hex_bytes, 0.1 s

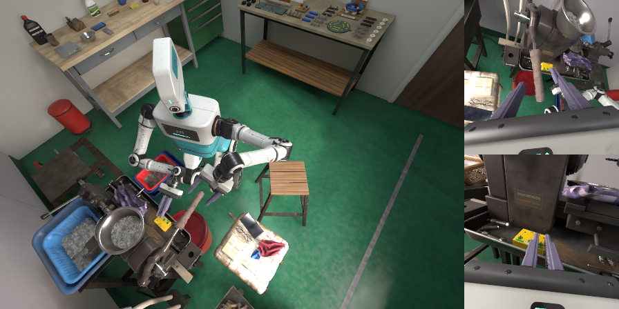R -484 1126 307, -39 31 -87, -91 0 41, 14. L -201 832 302, -61 77 -19, -76 -50 42, 80. Base. Camera 1175, -6 85 52, 100 7 0

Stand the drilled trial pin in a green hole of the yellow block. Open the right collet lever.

800800800800800800E4B8008008008008008005FA800800800
